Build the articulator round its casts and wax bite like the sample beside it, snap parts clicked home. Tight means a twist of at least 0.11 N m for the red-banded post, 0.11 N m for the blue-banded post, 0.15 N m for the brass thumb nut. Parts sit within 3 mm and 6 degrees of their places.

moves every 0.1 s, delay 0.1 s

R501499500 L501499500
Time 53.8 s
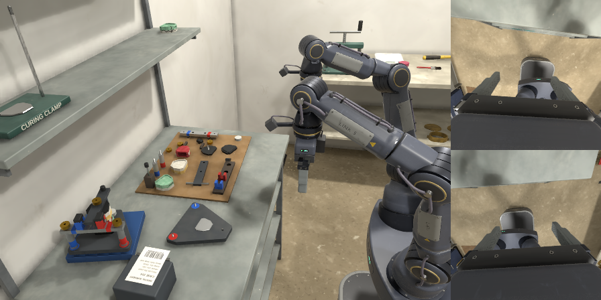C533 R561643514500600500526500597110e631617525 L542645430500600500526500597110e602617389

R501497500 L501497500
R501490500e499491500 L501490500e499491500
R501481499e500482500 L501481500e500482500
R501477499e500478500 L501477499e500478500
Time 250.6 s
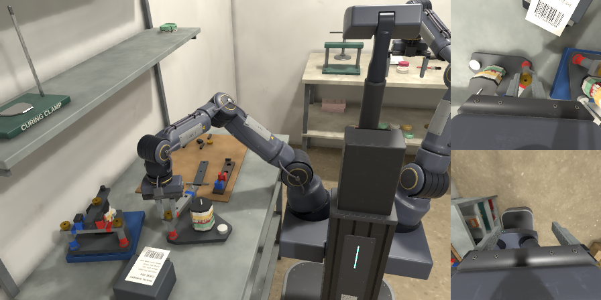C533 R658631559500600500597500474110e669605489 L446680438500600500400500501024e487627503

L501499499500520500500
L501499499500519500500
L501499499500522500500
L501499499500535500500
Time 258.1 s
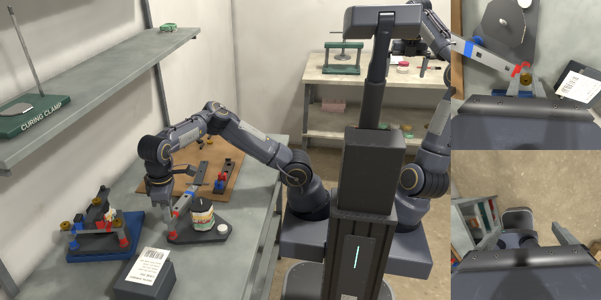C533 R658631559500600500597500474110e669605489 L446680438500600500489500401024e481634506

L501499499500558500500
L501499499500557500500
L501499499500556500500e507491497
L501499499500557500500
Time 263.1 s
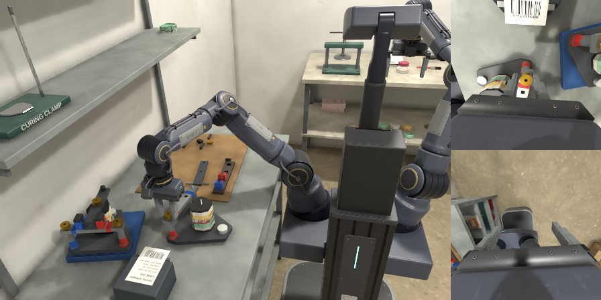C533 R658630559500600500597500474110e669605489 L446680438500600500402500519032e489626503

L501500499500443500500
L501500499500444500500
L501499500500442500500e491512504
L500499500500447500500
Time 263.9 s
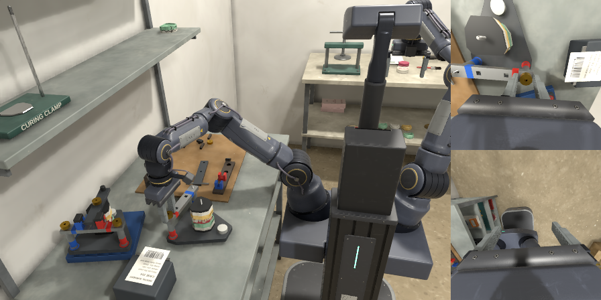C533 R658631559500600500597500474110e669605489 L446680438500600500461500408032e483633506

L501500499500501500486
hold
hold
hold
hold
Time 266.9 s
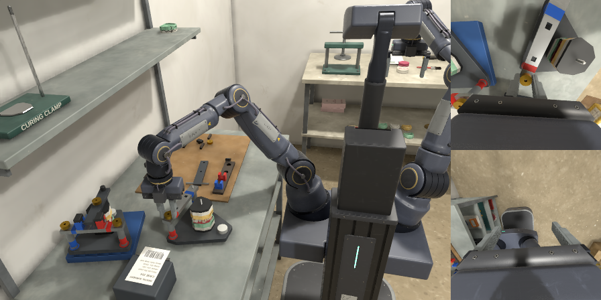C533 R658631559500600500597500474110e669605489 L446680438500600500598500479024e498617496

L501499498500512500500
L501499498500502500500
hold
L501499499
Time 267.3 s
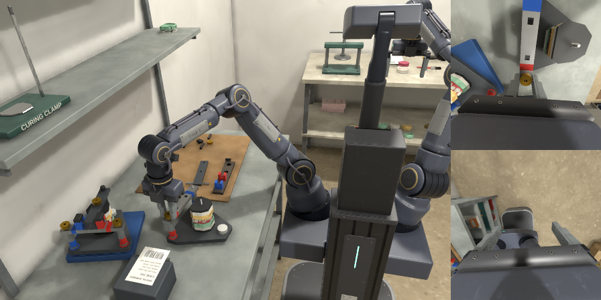C533 R658631559500600500597500474110e669605489 L446680438500600500592500460024e498616496

hold
hold
hold
L501499499500500500500
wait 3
L501499499500500500510
L501499499500500500508
hold
hold
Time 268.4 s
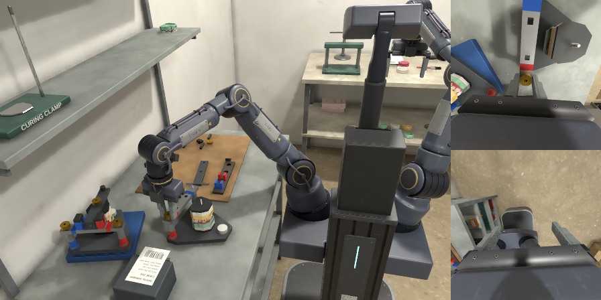C533 R658631559500600500597500474110e669605489 L446680438500600500592500460032e498616496

hold
L500500500500485500500
L500500499500462500500
L501499499500448500500e492506507
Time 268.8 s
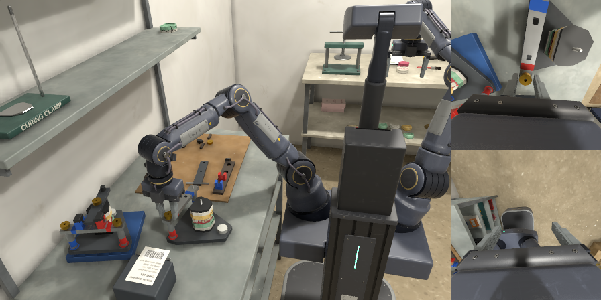C533 R658631559500600500597500474110e669605489 L446680438500600500597500476032e498616496

L501499500500444500500
L500500500500443500500
L501500499500444500500
L501499499500444500500
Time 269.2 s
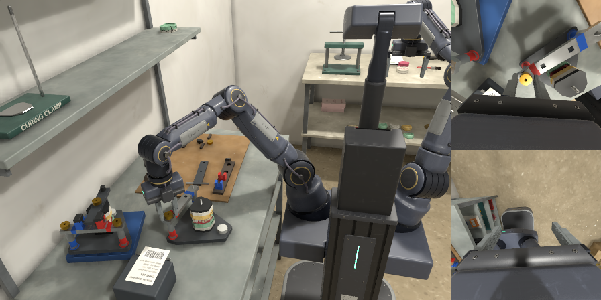C533 R658631559500600500597500474110e669605489 L446680438500600500583500555032e495619498

L501499500500443500500
L500500500500444500500e493507506
L500500500500444500500
L501499499501443500500
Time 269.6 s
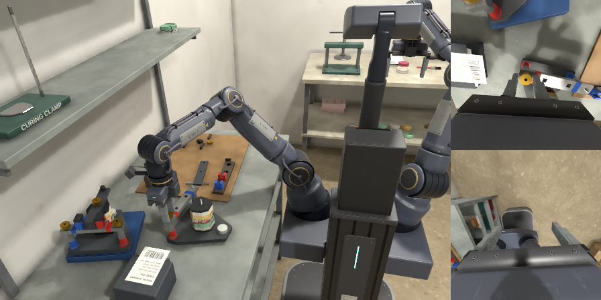C533 R658631559500600500597500474110e669605489 L446680438500600500514500599032e493621500

L501499499501443501500
L501500499500443500500
L501500500500442500500
L500500500500443500500
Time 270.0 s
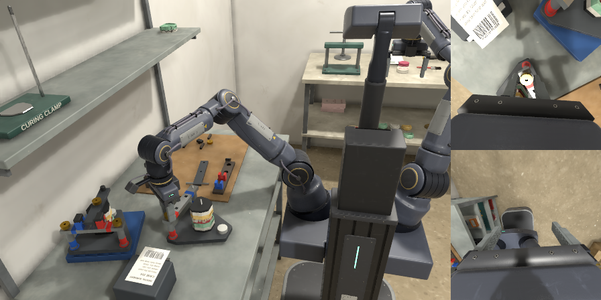C533 R658631559500600500597500474110e669605489 L446680438500600500435500576032e490623502

L501499500500443500500
L501499499500444500500
L501499499500443500500
L500500500500444500500e490512505
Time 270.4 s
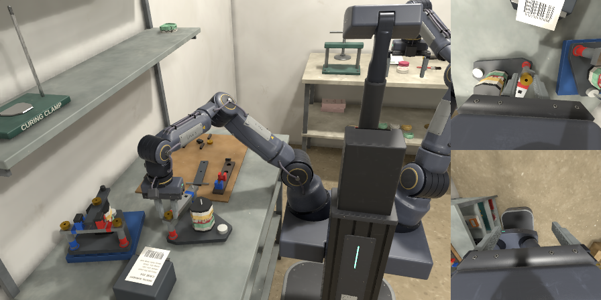C533 R658631559500600500597500474110e669605489 L446680438500600500400500501032e487627504

L500500500500444501500
L501500500500443501500
L502499499501444500500e491512502
L501499499501443500500
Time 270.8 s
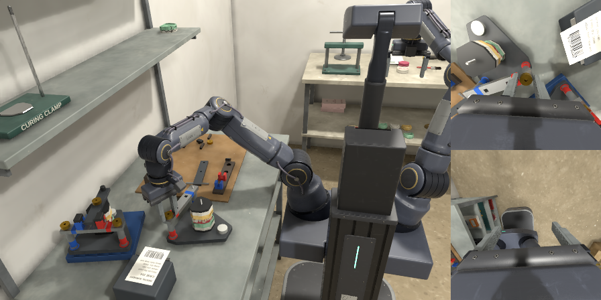C533 R658631559500600500597500474110e669605489 L446680438500600500432500426032e484631506

L500499499500443500500
L501500500500444500500
L501500500500444500500
L501500499500458500500
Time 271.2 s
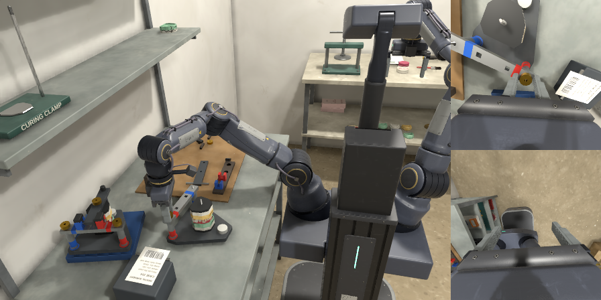C533 R658631559500600500597500474110e669605489 L446680438500600500511500401032e480636506

L500499499500481500500
L501499499
hold
L501499499500500500480
hold
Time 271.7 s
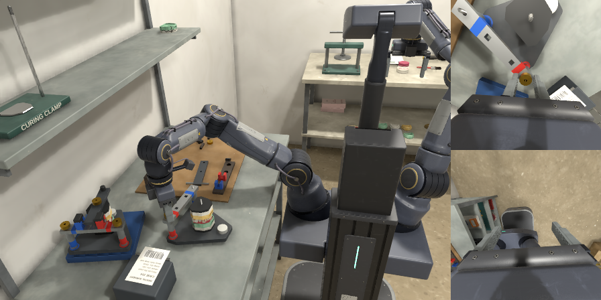C533 R658631559500600500597500474110e669605489 L446680438500600500537500407032e479638506

L501500500
L501500500
hold
hold
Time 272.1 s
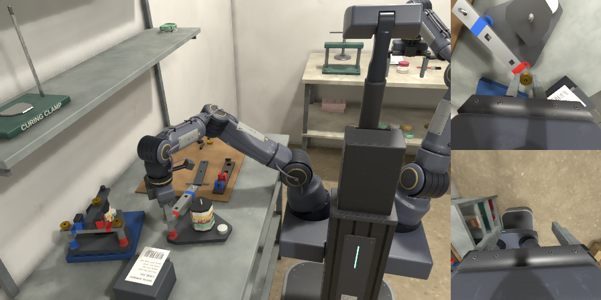C533 R658631559500600500597500474110e669605489 L446680438500600500537500407024e479638506

hold
L501499499500514500500
L501499499500536500500
L501499499500550501500e507490499
L501499499500554501500
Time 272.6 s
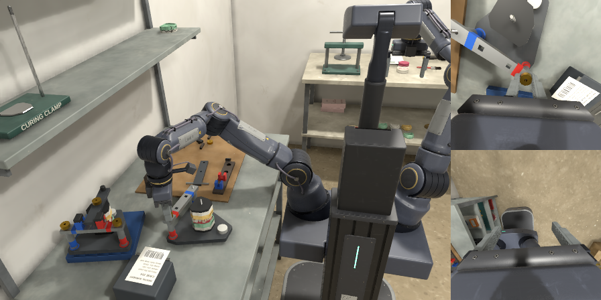C533 R658631559500600500597500474110e669605489 L446680438500600500504500400024e480636506

L501499499500555500500
L501499499500555500500
L501499499500555500500e508490497
L501499499500555500500
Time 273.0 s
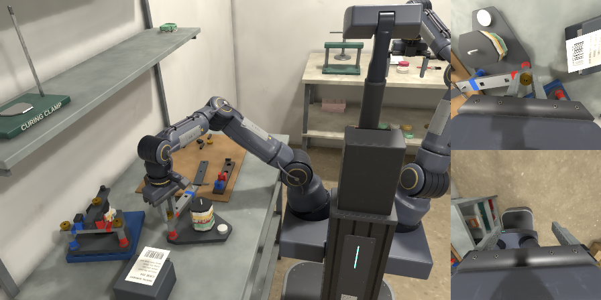C533 R658631559500600500597500474110e669605489 L446680438500600500430500429024e484631505

L501499499500553500500
L501499499500553500500
L501499499500554500500e506493497
L501499499500555500500
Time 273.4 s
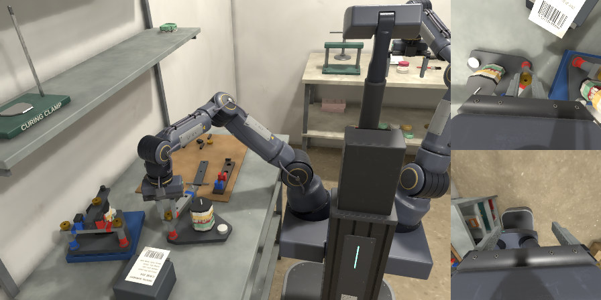C533 R658631559500600500597500474110e669605489 L446680438500600500400500501024e488626504

L501499499500554500500
L501499499500555500500
L501499499500555500500
L501499499500553500500
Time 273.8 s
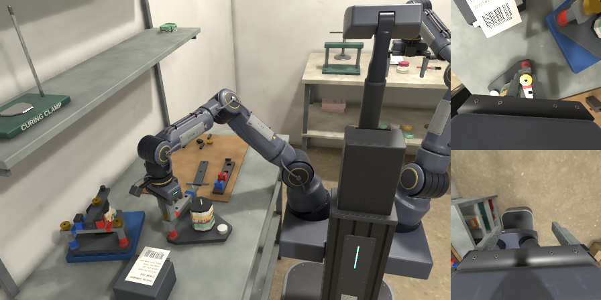C533 R658631559500600500597500474110e669605489 L446680438500600500432500573024e490623502

L501499499500554500500
L501499499500553500500
L501499499500555500500
L501499499500555500500
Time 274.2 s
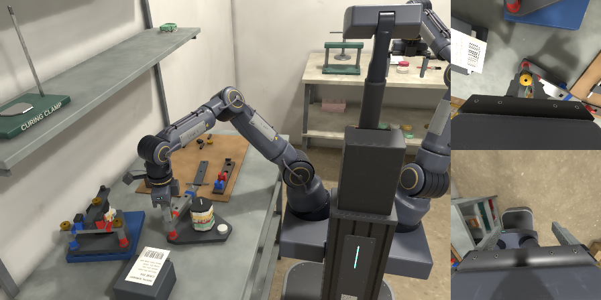C533 R658631559500600500597500474110e669605489 L446680438500600500506500600024e493620499

L501499499500545500500
L501499499500531500500
L501499499500521500500
L501499499500518500500
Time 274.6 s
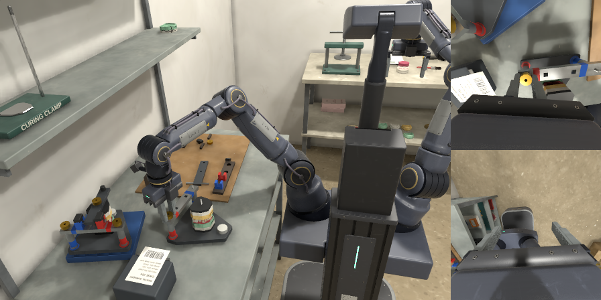C533 R658631559500600500597500474110e669605489 L446680438500600500560500580024e495619498

L501499499500518500500
L501499499500518500500
L501499499500518500500
L501499499500518500500e500500501
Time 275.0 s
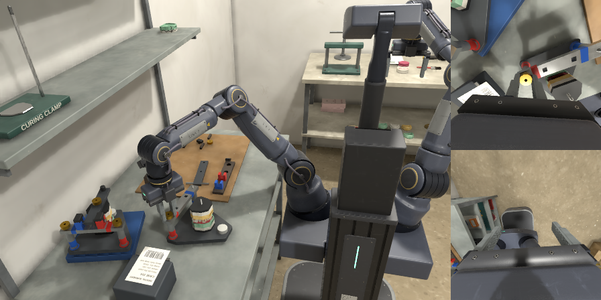C533 R658631559500600500597500474110e669605489 L446680438500600500579500561024e496618497

L501499499500514500500
hold
hold
L501499499500500500510
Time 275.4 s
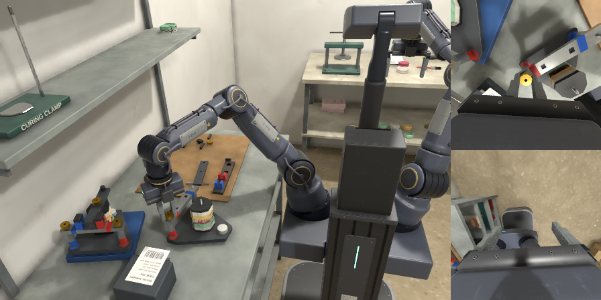C533 R658631559500600500597500474110e669605489 L446680438500600500588500548024e496618497

hold
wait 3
L501500500
hold
L501492503
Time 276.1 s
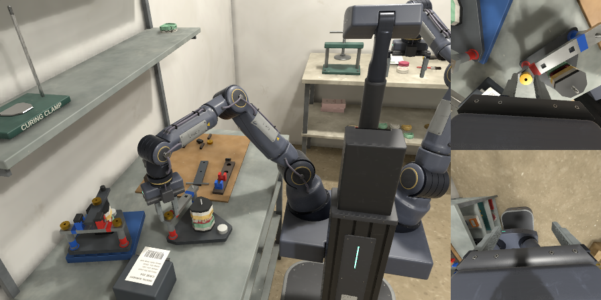C533 R658631559500600500597500474110e669605489 L446680438500600500588500548034e496618497

L500481508
L500480521500498500500
L498487539500495500506
L498494555500494500500
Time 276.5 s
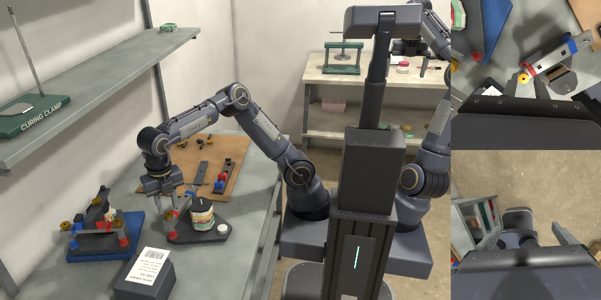C533 R658630559500600500597500474110e669605489 L446675442500600500587500549034e499616499

L498499561500493500500
L498501562500491500500
L497502562501490500500
L497503562501490500500
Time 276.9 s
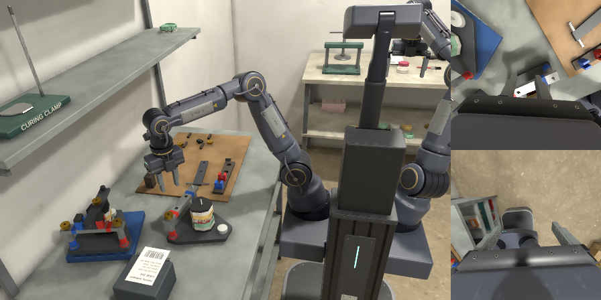C533 R658631559500600500597500474110e669605489 L444674468500600499581500558040e512608505

L497504563501489500500
L497505562500488500500
L498506563500488500500
L497506561501488500500
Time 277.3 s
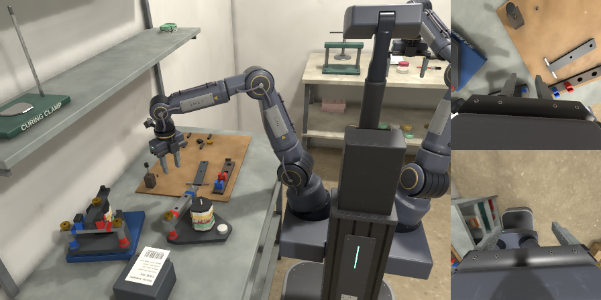C533 R658631559500600500597500474110e669605489 L441676495500600500571500571040e518606505

L497506562501487500500
L497507563501488500500
L498508562501488500500
L498509562500488500500
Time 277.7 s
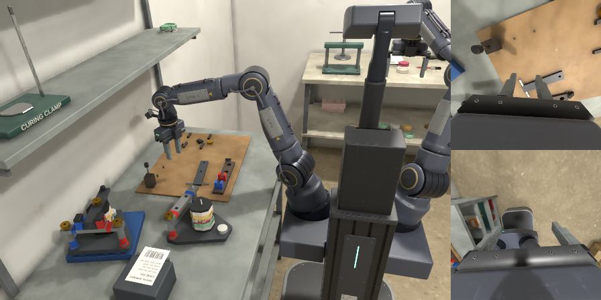C533 R658631559500600500597500474110e669605489 L439679522500600500557500582040e515607508

L497509561500489500500
L497510560501490500500
L497511560501491501500
L498512559501492501500
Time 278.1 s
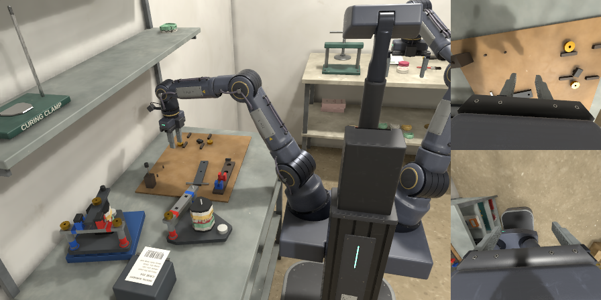C533 R658631559500600500597500474110e669605489 L437683549500600500543500590040e508613518

L498513553501493500500
L498515544501494500500
L499516534500496500500
L499514520
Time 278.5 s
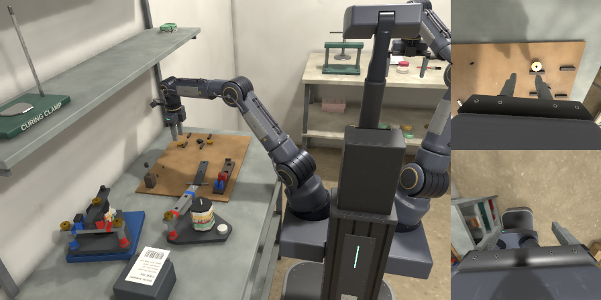C533 R658631559500600500597500474110e669605489 L435690573500600500533500594040e501624531

L500512507501499500500
L500509500
L500505499
L501503499
